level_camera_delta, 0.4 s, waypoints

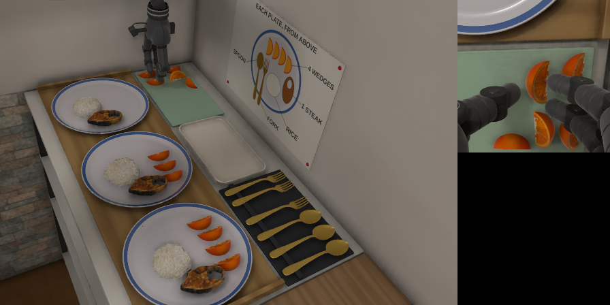R -133 717 1161, 0 100 0, -42 0 91, 27, tips 0 -26 177, 15 24 178, -15 24 178. Base. Camera 771, 8 66 75, 99 -12 0

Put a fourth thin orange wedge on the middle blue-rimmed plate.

R501520500500497500486t500509500i500493500m500493500
